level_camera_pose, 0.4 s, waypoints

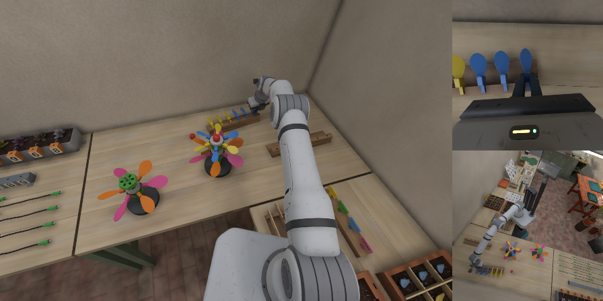R 156 749 831, -12 95 28, 92 0 39, 10. Base. Head 11 53. Camera 801, 0 80 60, 100 0 0
R539687458488595528592500539010 B500500500 E500500

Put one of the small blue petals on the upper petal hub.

R539685458488595528592500539008
